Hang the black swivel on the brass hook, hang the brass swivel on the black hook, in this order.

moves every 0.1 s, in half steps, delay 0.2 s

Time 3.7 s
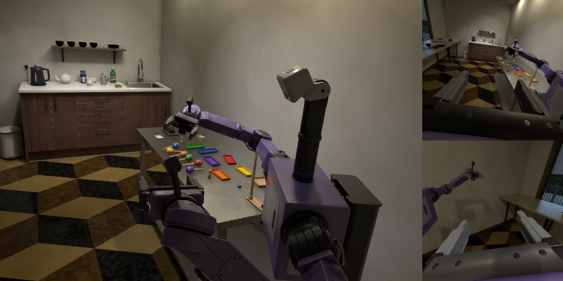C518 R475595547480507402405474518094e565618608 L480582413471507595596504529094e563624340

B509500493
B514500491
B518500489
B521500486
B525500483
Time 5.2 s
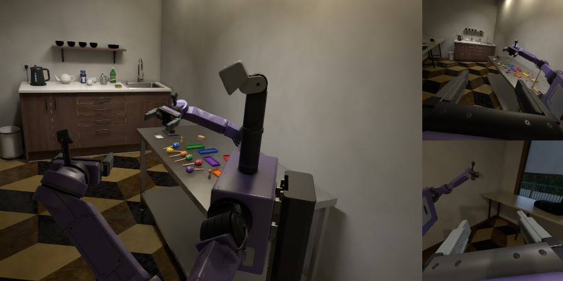C518 R447594578459507409411474538094e547618617 L422582445492507599600504508094e487624356

B561498461
R501500501 B563498460
B566497458
B568497456
B569497456
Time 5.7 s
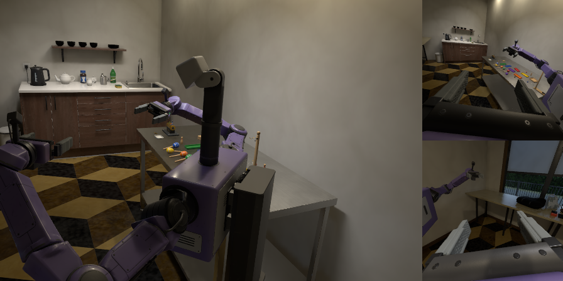C518 R430594602446507416418474551094e536618626 L386582474507507600600504493094e438624377

B570497456
L501500501 B572497454
B574497453
B574496452
B575496452
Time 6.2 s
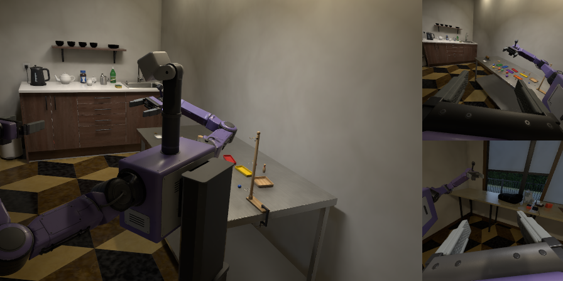C518 R416594632432507427428474564094e525618638 L351582514524507597597504476094e385624410

B576496453
B576496454
B576496452
B576496453
B575496453
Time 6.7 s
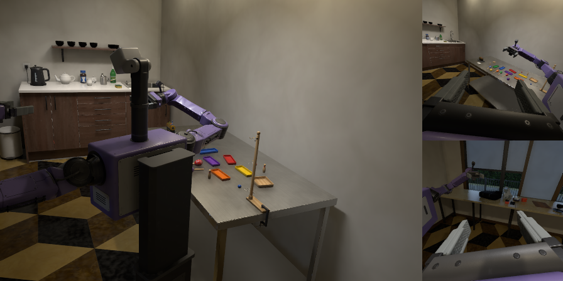C518 R408594667420507441441474576094e516618652 L322582564542507591591504458094e335624454

B575496453
B574496454
B573497455
B572497456
B571497455
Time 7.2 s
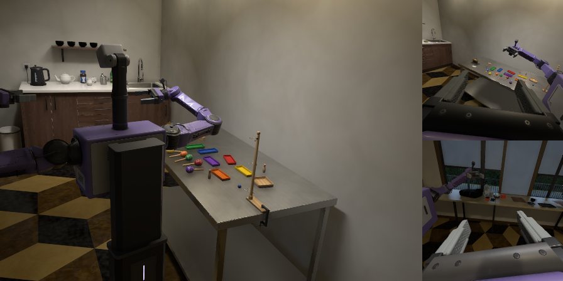C518 R406595703410507456456474586094e509618668 L302582617558507581581504442094e296624506

B569497456
B567497458
B565497460
B563497461
B561498463
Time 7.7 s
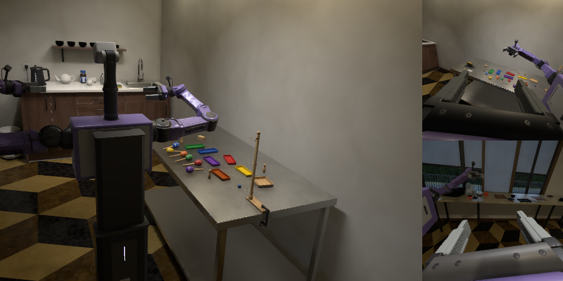C518 R410595735404507472471474592094e506618683 L293582668571507570570504429094e268624560

B558498465
B555498467
B553498468
B550498470
B546499472
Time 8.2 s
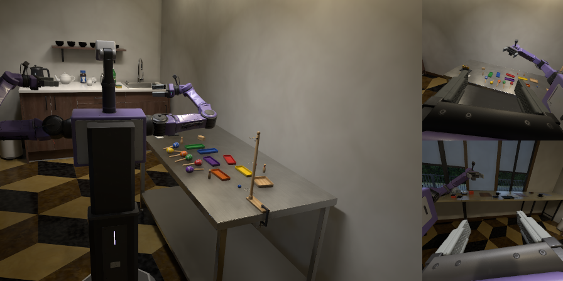C518 R417595761401507486484474595094e505618696 L292582711580507560560504420094e252624608

B543499475
B540499477
R500498497 B536499478
B532499481
R499498499 L500498494 B529500484
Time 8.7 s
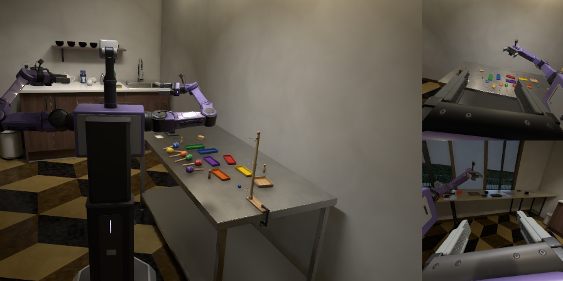C518 R425595779400507496494474596094e506618706 L296582743586507551551504414094e245624644

B525500487
B521500488
B517500489
B514500491
B509500493
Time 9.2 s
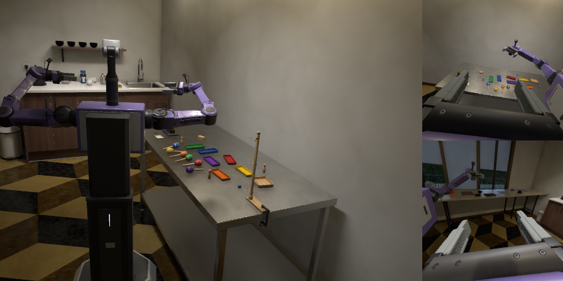C518 R429595790400507501499474597094e506618713 L298582759588507547547504412094e243624664

B505500495
hold
hold
hold
hold
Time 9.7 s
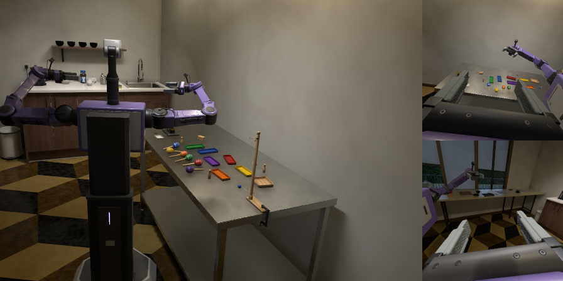C518 R430594792400507502500474596094e506618714 L299582762589507546546504411094e242624668

hold
hold
L500500500
hold
hold
hold
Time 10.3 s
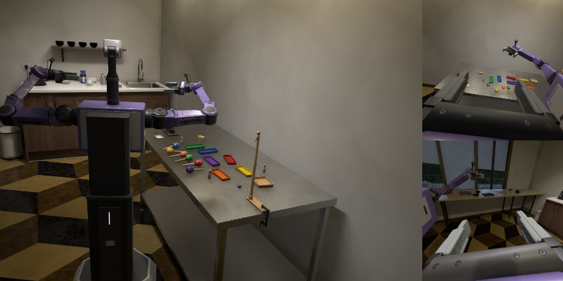C518 R431594792400507503501474597094e506618713 L299582763589507546545504411094e243624668

hold
B500500497
B501500492
B502500486
B502500482
B502500478
B503500473
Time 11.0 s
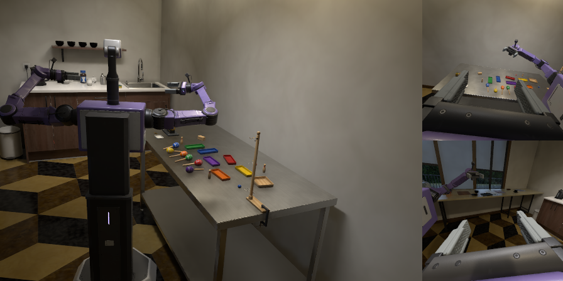C518 R436594790401507507505474596094e508618709 L303582767591507542541504409094e243624674

R501500499 B503500468
L501500501 B504500464
R503500500 B504500460
B505500456
B505500452
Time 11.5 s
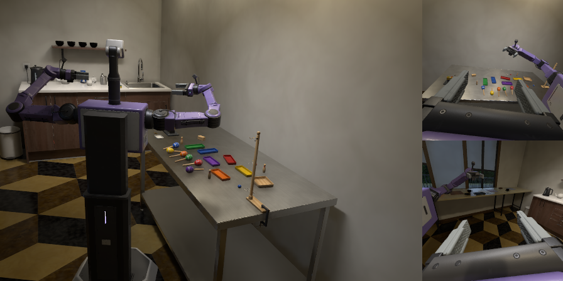C518 R450594784402507519516474595094e512618695 L316582777595507531531504405094e244624692

B506500448
B506500444
R501500499 B506500441
L503500500 B507500437
B507500434
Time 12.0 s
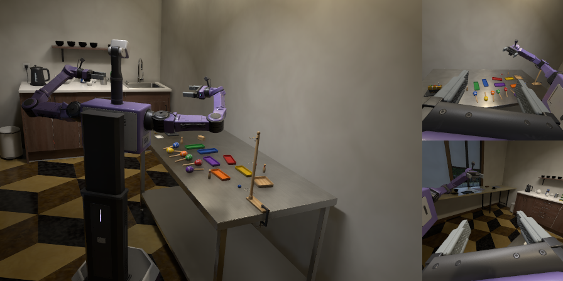C518 R472594770408507538535474590094e515618670 L339582790599507511511504401094e252624722

B507499431
B508499428
B508499426
B508499424
B508499421
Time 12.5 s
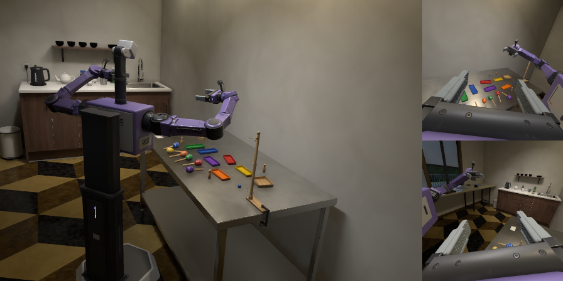C518 R496594746421507561557474578094e511618638 L373582800599507485484504401094e271624757

B509499419
R500500497 B509499418
B509499416
B509499415
B509499414
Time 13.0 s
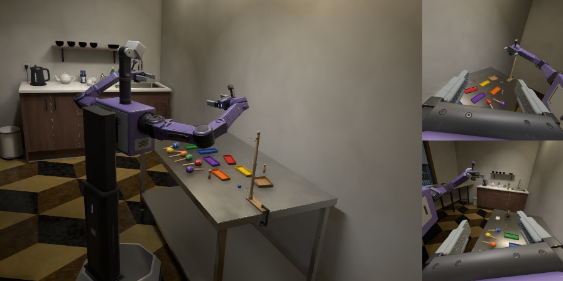C518 R515594711443507582578474556094e496618604 L414582801589507455455504411094e304624790

B509499414
B509499413
B509499413
B509499413
B509499414
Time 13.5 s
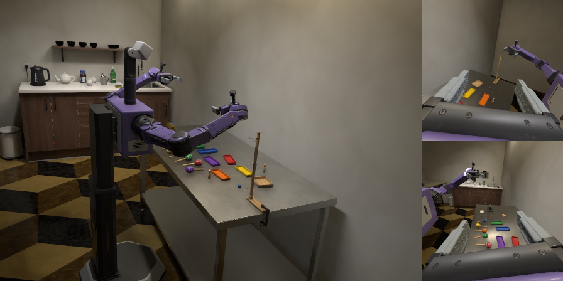C518 R522594665476507597593474525094e470618574 L460582785568507427426504433094e348624813

B509499414
B509499415
B509499416
B509499418
B509499419
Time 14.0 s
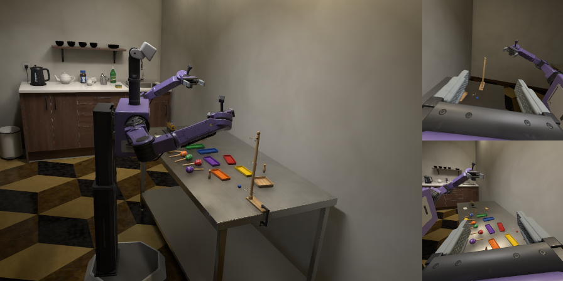C518 R516594628505507600596474497094e436618555 L490582761544507410410504457094e397624820

B508499421
B508499423
B508499426
B507499428
B507499431
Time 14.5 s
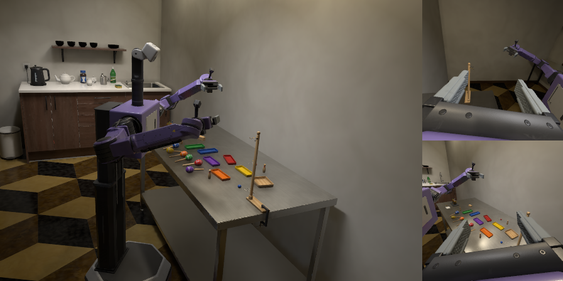C518 R499594594534507594591474469094e401618548 L513582728515507401401504485094e441624812

B507499434
B507499438
R501500501 B506499441
B506499444
B505499448
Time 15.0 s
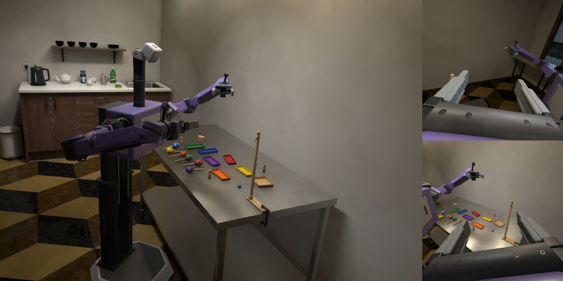C518 R477595571556507583581474448094e371618549 L524582697491507401401504509094e475624796

B505499452
B504499456
B504499460
L500500503 B504499464
B503499468
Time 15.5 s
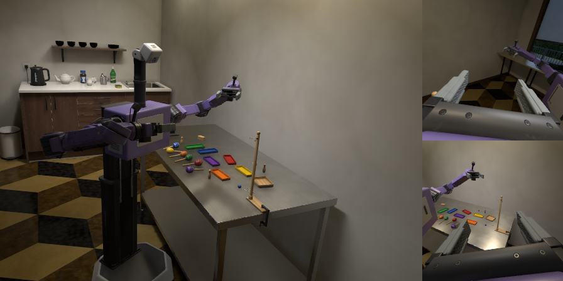C518 R459595558570507572570474434094e350618555 L527582674473507404404504527094e496624780

B502499473
R501498501 B502499478
B502499482
L500498503 B501499487
R501500501 B500499492
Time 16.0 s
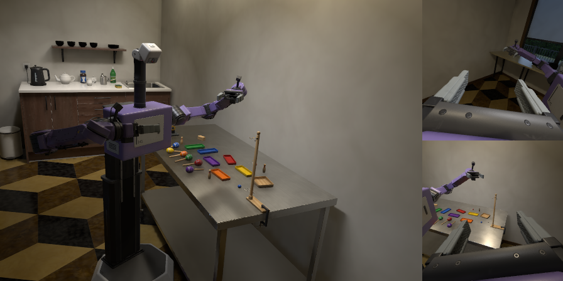C518 R448594552576507565564474428094e340618560 L527582661464507407407504536094e506624770

hold
R500500503
hold
hold
hold
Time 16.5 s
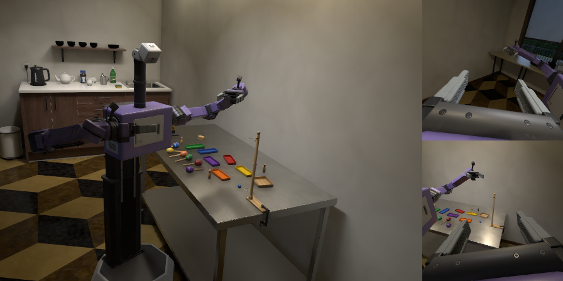C518 R446594552577507563563474427094e338618561 L527582660463507407407504537094e507624768

R500504500 L500504500 B500500500
R499514501e500516500 L500516500e500516500
R499532501e500534500 L500534500e500534500
R500552500e500550500 L500552500e500550500
R501564499e499556501 L500562500e499560501
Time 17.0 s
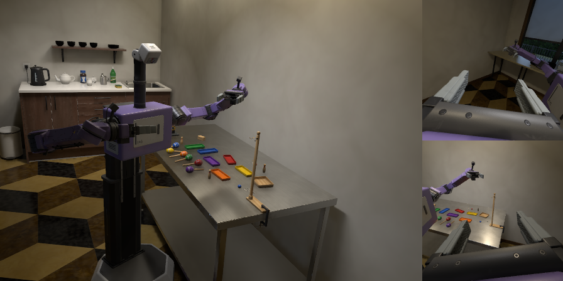C518 R446598552577507563563474427094e338620561 L527585660463507407407504537094e507626768

R501566499e499558501 L500566500e499562501
R500558500e500558500 L500560500e500560500
R499544501e501554499 L500544500e503548497
hold
L500510500
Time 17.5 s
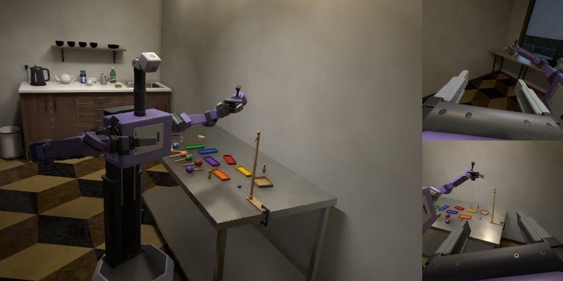C518 R447608552577507563563474427094e338631561 L527596660463507407407504537094e507638768

hold
hold
L503512503506498500500
L510524507513494498494
L519548512527488498500
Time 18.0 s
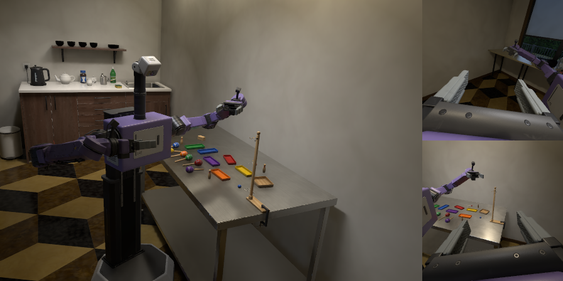C518 R446610552577507563563474427094e338633561 L527597660463507407407504537094e507640768

L528570517539480496491
R500500500 L535594524549470494500
L542612528556462492494
L546622529558456491500
L548626531556452490494
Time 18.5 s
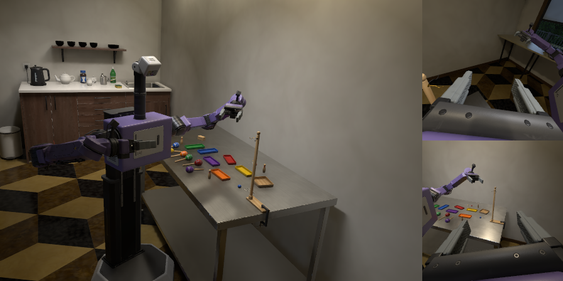C518 R447610552577507563563474427094e338633561 L533614664480536409402499521075e506643770

L548626531553448487500
L549626532550444484493
L549628532546440480500
L549628532542438479494
L548628534537438475500
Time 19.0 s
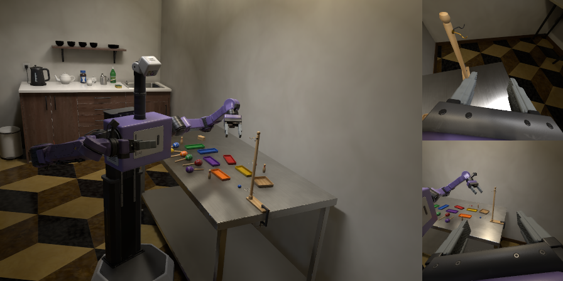C518 R447610552577507563563474427094e338633561 L542638669513564424401506488062e501648773

L548628534532438472495
L549626535524438471500
L549620535519442471497
L552610538509452476500
L558600540502462483500
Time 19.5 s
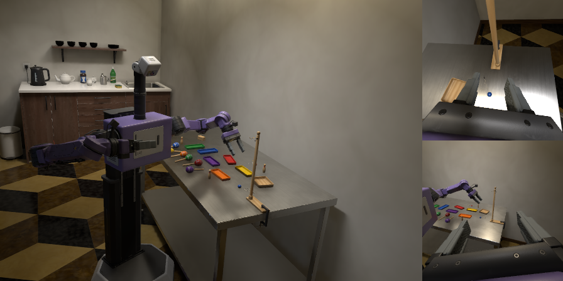C518 R446610552577507563563474427094e338633561 L553663675552571452417528451048e495651776

L565590547496472493500
L574582553489480503500
L577576555485486508500
L578572557482488511500
L574566553483490512500
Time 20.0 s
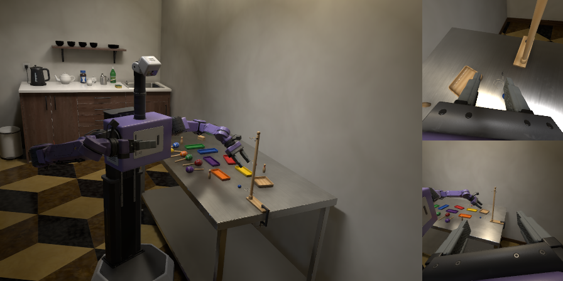C518 R447610552577507563563474427094e338633561 L566681684564567462430530435048e490654778

L565558547485492510500
L551544536488494508500
L535530527492496506500
L520516516
hold
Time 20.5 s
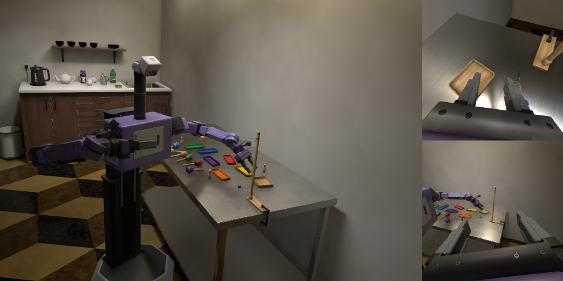C518 R447610552577507563563474427094e338633561 L578692693562567459432519429048e489657778

hold
hold
hold
L498504490
L498508479499498501500
L496514458494496503500
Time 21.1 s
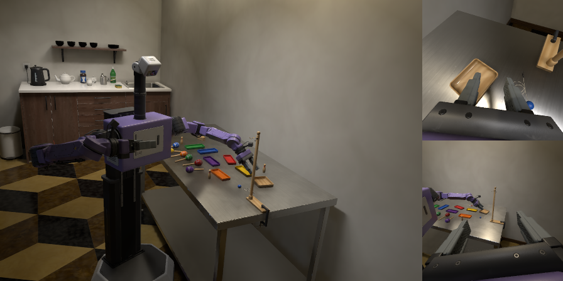C518 R447610552577507563563474427094e338633561 L580693694561568459432518428048e489657778

L494522442493496504500
L493526428493494504500
L490530423492494506500
L490532420490494507500
L492538424490492507500
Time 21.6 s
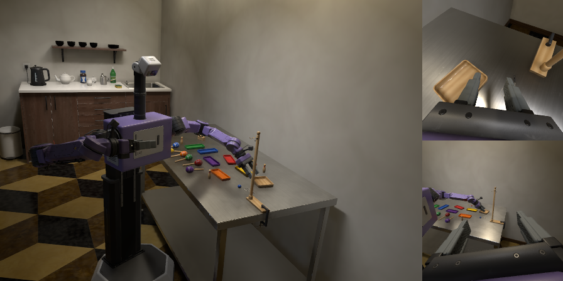C518 R447610552577507563563474427094e338633561 L578697682561568458434513426048e498653774

L492544435489490509500
L494548448486490509500
L494544462488492508500
L496534475490494507500
L497522486
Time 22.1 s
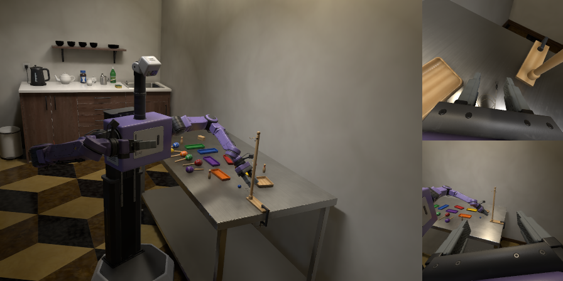C518 R447610551577507563563474427094e338633561 L577705669559568457439503421048e511640765

L498510493497498503500
hold
hold
hold
hold
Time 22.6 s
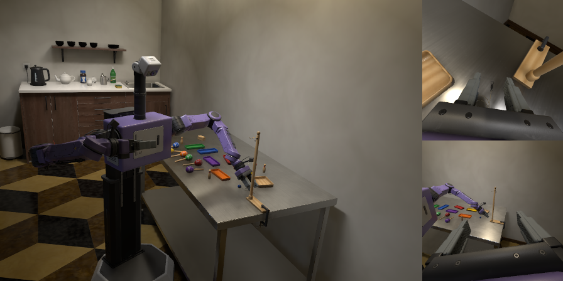C518 R447610552577507563563474427094e338633561 L576708668559568456440500420048e514636762

L499508499500498500472
L500516497
L501524496
L503526494500498500500
L503524494
L501518496
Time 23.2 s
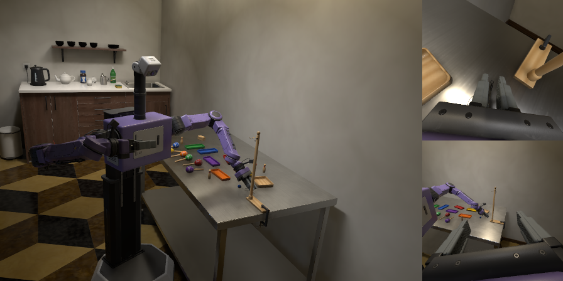C518 R447610552577507563563474427094e338633561 L577711667559568457441500419020e516634759

hold
L500508500
hold
L500508500501500501480
hold
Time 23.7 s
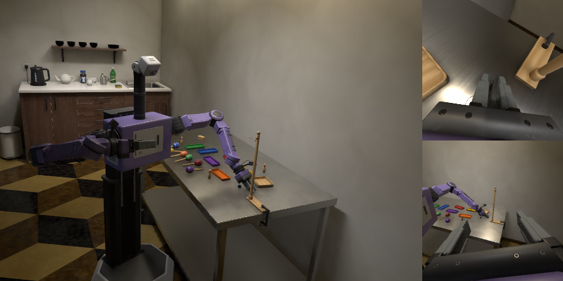C518 R446610552577507563563474427094e338633561 L577713666560568457441500419018e517633757

L503508503501500501500
hold
hold
hold
L500490503
L499472504500496503500
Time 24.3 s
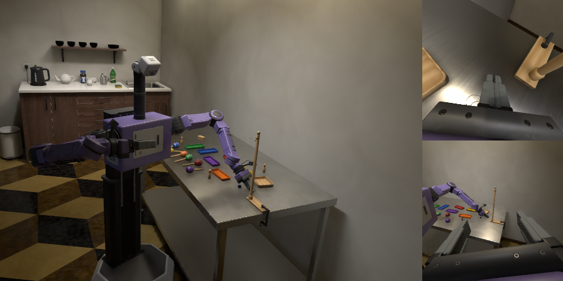C518 R446610552577507563563474427094e338633561 L577713666559568457441500419004e517633757

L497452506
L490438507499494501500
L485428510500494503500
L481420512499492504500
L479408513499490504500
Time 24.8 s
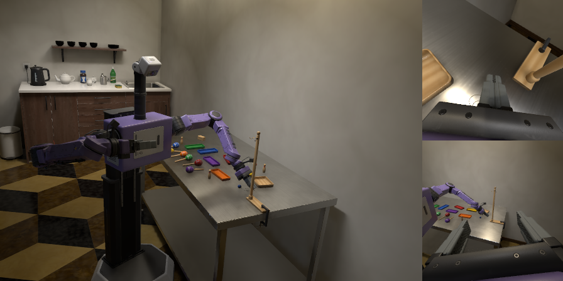C518 R447610552577507563563474427094e338633561 L576706668560568458443499418004e512637763

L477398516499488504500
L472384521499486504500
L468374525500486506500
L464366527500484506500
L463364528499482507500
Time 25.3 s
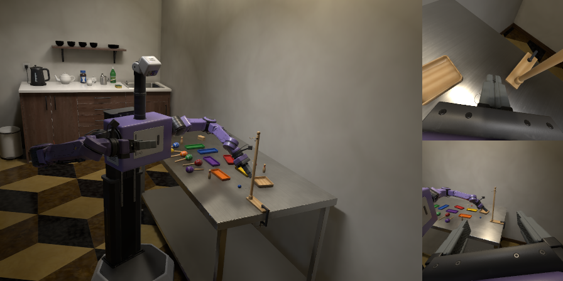C518 R447610552577507563563474427094e338633561 L572686671561570462450497414004e505648769

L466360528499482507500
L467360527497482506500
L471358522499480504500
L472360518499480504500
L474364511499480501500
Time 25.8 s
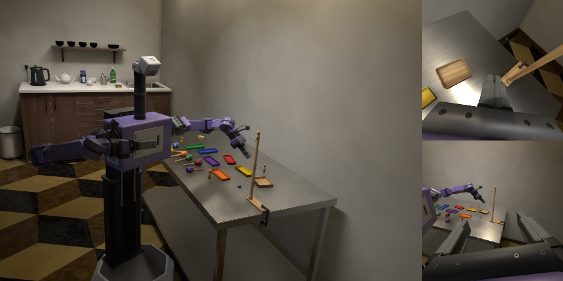C518 R447610552577507563563474427094e338633561 L565659676562572468460494409004e506645769

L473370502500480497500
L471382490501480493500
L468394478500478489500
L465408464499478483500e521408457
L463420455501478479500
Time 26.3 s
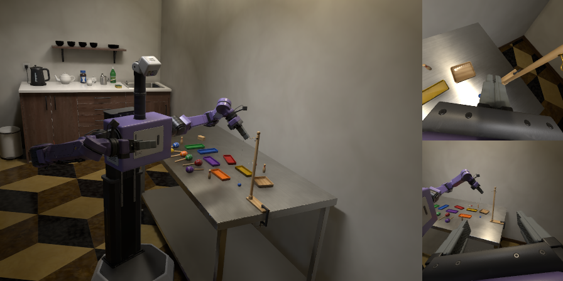C518 R447610552577507563563474427094e338633561 L559633677566571477473494404004e511629764

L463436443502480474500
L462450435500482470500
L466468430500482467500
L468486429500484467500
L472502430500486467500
